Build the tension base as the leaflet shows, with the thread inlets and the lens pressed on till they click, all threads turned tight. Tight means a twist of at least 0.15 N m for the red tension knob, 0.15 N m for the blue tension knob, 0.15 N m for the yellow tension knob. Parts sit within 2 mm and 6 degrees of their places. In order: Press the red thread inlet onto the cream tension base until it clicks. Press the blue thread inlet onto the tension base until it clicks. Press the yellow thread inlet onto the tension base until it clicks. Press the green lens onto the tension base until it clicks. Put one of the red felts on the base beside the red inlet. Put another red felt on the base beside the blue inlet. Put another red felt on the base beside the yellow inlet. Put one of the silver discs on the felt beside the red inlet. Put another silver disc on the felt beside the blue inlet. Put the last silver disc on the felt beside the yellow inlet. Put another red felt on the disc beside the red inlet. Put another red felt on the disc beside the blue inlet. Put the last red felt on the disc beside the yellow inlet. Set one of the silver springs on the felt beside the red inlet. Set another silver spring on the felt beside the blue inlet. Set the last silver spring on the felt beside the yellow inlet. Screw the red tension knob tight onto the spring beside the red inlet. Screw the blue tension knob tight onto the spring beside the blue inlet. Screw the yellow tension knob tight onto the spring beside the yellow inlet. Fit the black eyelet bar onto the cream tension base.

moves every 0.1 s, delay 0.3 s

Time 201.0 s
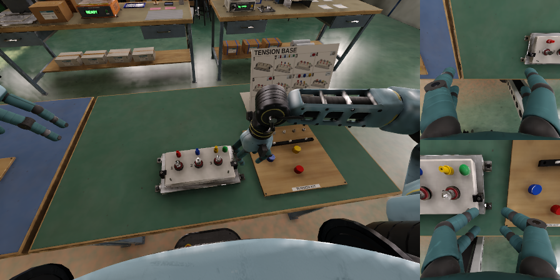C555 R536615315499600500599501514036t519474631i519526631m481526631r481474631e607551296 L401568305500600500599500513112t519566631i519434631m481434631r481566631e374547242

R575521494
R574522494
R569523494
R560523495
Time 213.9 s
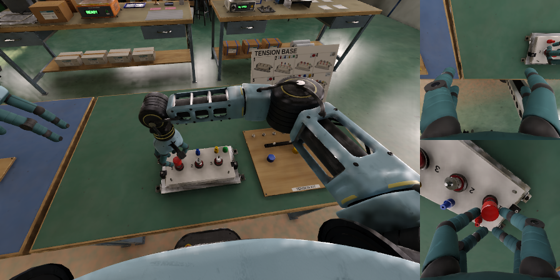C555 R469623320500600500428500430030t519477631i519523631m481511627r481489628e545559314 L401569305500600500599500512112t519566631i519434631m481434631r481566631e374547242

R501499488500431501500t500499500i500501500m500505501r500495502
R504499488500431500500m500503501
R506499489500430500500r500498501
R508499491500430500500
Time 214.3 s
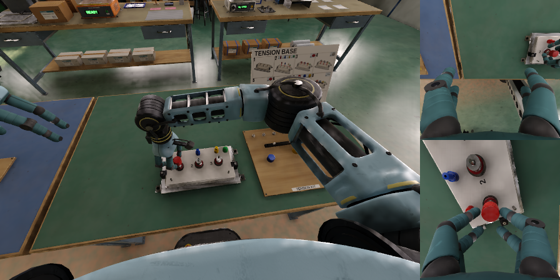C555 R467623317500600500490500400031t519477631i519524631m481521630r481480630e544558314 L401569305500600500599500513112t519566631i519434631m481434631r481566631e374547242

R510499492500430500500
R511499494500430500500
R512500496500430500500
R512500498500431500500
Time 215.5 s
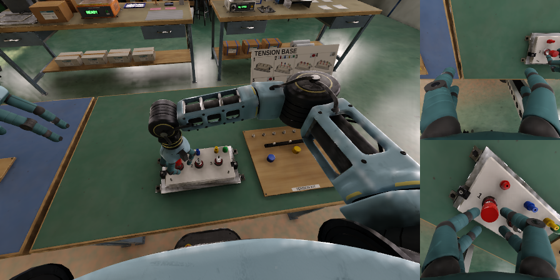C555 R476622314500600500563500578032t519476631i519524631m481523631r481476631e552556316 L401569305500600500599500513112t519566631i519434631m481434631r481566631e374547242

R498499510500430500500
R496499509500430500500
R494500507500432500500
R494500505500442500500
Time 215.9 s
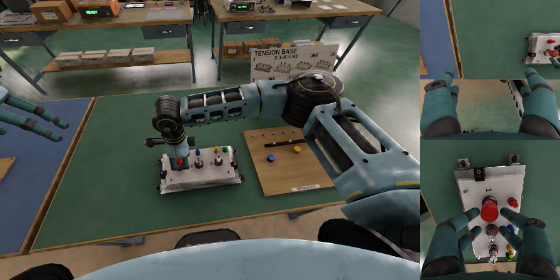C555 R477623317500600500482500598032t519476631i519524631m481523631r481476631e553556316 L401569305500600500599500513112t519566631i519434631m481434631r481566631e374547242

R495499503500455500500
R497499501500472501500
hold
R501500500
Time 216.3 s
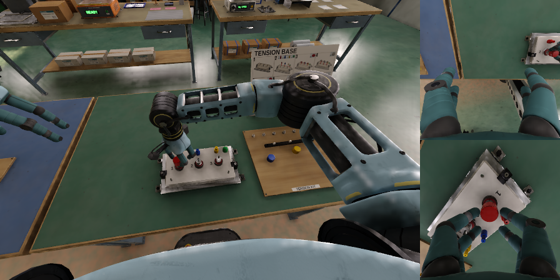C555 R474623320501600500417501555032t519476631i519524631m481523631r481476631e550556315 L401569305500600500599500513112t519566631i519434631m481434631r481566631e374547242

hold
hold
hold
hold
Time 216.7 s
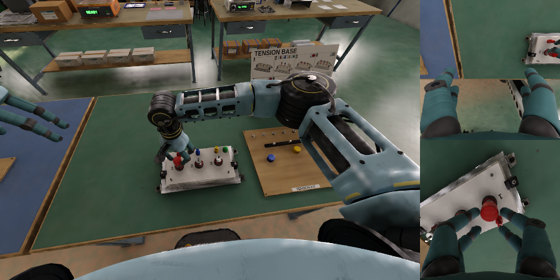C555 R473623321500600500406500533032t519476631i519524631m481523631r481476631e550556315 L401569305500600500599500513112t519566631i519434631m481434631r481566631e374547242

R502499499
hold
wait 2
Rt500504500i500495500m500496500r500505500
hold
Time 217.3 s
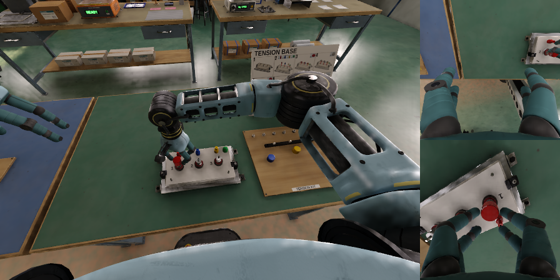C555 R474623321500600500406500533032t519476631i519524631m481523631r481476631e550556315 L401569305500600500599500513112t519566631i519434631m481434631r481566631e374547242

Rt500504500m500496500r500505500
Rt500504500i500496500m500496500r500504500
Rt500507498i500489497m500490497r500511497
Rt500514495i500478491m500479491r500521491
R502500499500502500500t500519491i500470485m500473486r500528485
R503499498500511500500t500517493i500473487m500481491r500518490
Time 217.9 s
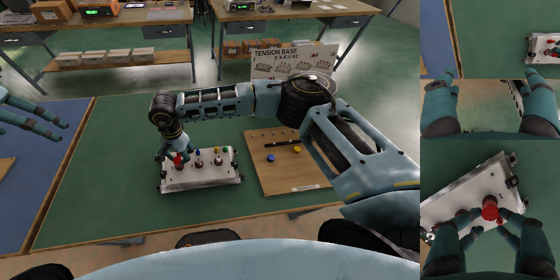C555 R474623321500600500406500533024t519480631i519520631m481519631r481481631e550556315 L401569305500600500599500513112t519566631i519434631m481434631r481566631e374547242

R505499497500523500500i500474488m500488494r500512494
R507499495500541500500t500515495i500476490m500490496r500510496
R508499493500555500500t500514495i500477490m500491496r500509496
R507499491500564500500t500513496i500478491m500492497r500508496
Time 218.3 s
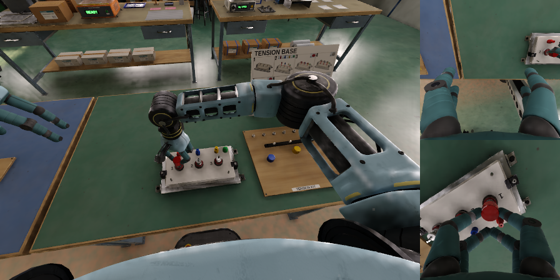C555 R474623321500600500407500537020t519482630i519518631m481506626r481495626e550556315 L401569305500600500599500513112t519566631i519434631m481434631r481566631e374547242

R506499490500567500500t500512496i500480492m500494497r500506497
R504499489500568500500t500511497i500482493m500495498r500505498e501496501
R502499489500568500500t500511497i500484495m500496499r500504499e499497500 Le500503503
R499499489500568500500t500510497i500485495m500497499r500503499
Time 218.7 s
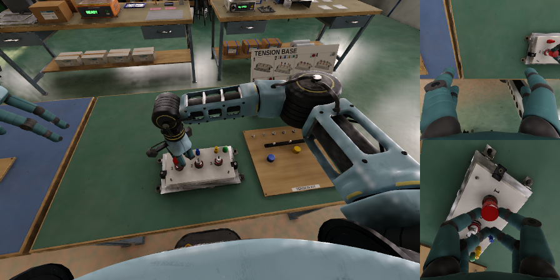C555 R476623319500600500443500582020t519482630i519518631m481506627r481495627e552556316 L401569305500600500599500513112t519566631i519434631m481434631r481566631e374547242

R498500489500568500500t500510497i500486495m500498499r500502499
R495500490500568500500t500508498i500488496m500500499r500500499
R494500492500568500500t500507498i500490497m500502501r500498500
R492500494500568500500t500506498i500491497m500503501r500498501
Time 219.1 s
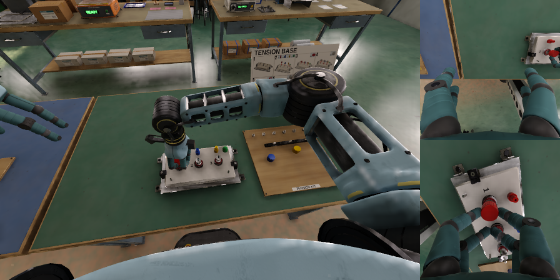C555 R477622316500600500522500597021t519481631i519518631m481507627r481494628e553555316 L401569305500600500599500513112t519566631i519434631m481434631r481566631e374548242

R491500496500568500500r500498501
R491500498500568500500t500507498m500501500r500499500
R490500500500568500500t500508498i500490497m500499500r500501500
R491500503500568500500t501509497i500488496m500497499r500503499
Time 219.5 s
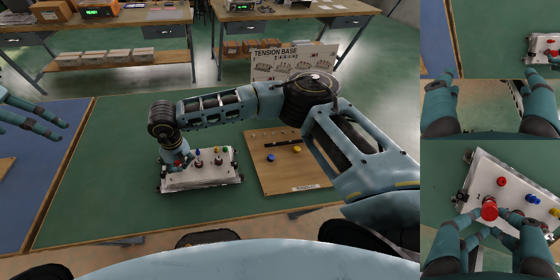C555 R474622313500600500587500549021t518481631i519518631m481508628r481492628e550556316 L401569305500600500599500513112t519566631i519434631m481434631r481566631e374548242

R492500505500568500500i500487496m500496499
R493500507501568500500m500498499
R495500508501568500500t500507498i499488496m500499500r500501500
R497500510500568500500i499489496m500501500r500499500
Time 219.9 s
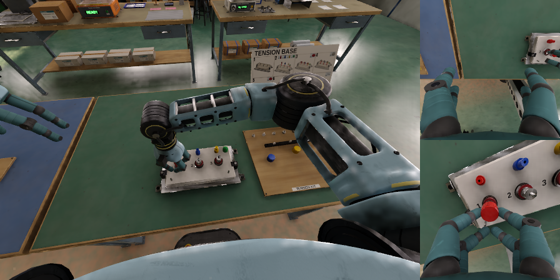C555 R471622312500600500595500469021t518481631i519518631m481509628r481492628e547557315 L401569305500600500599500513112t519566631i519434631m481434631r481566631e374548243

R499500511500569500500t500506498i499490496
R501500511500569500500t500506499i499491497m500502501r500498501
R503500511500568499500i499491497
R505500510500568500500t501506498i499489496m500500501r500501500
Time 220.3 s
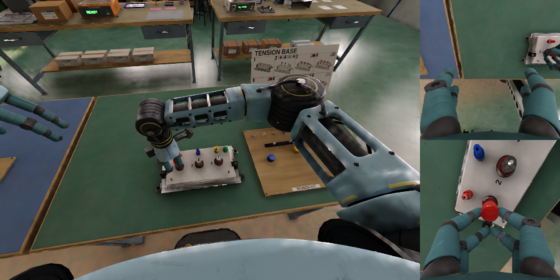C555 R468622315500600500542500409021t518481631i519519631m481508628r481493628e545558315 L401569305500600500599500513112t519566631i519434631m481434631r481566631e375548243

R507500509500566500500i499489497r500500499
R508500507500557500500t501504498i499491497m500502500r500499500
R507500505500545500500t500504499i499492498m500503500r500497501
R505500502500527500500i499491497m500502500r500498501
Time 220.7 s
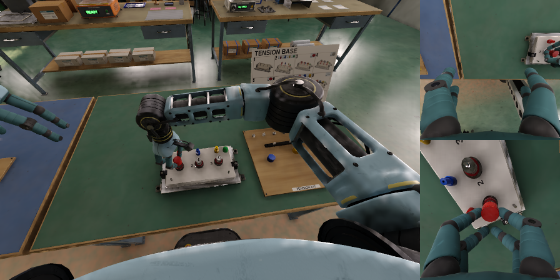C555 R468622318500600500461500408021t518482631i519519631m481509629r481492629e545558314 L401569305500600500599500512112t519566631i519434631m481434631r481566631e375548242

R504500500500513500500t500506499i499487496m500498499r500502500
Rt500508498i499485495m500495498r500505498
Ri499485495
Rt500506498i499487496m500498499r500501499
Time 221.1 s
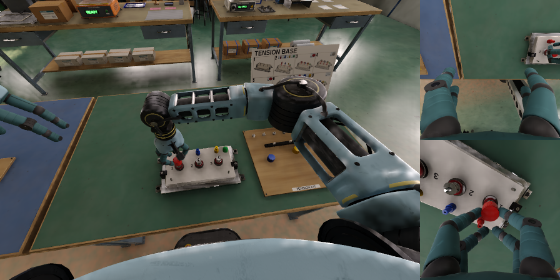C555 R470623321500600500416500445022t519481631i519519631m481511629r481490629e546559315 L401569305500600500599500513112t519566631i519434631m481434631r481566631e374548242

Rt500504498i499491497m500501500r500499500
R501499499501499500500t500501499i500497499
R501499499501497500500t500499500i500501500r500499500
R500499499500492500500t500497500i500503500m500503500r500497500
R499500498500486500500t500495501i500505500m500505501r500495501
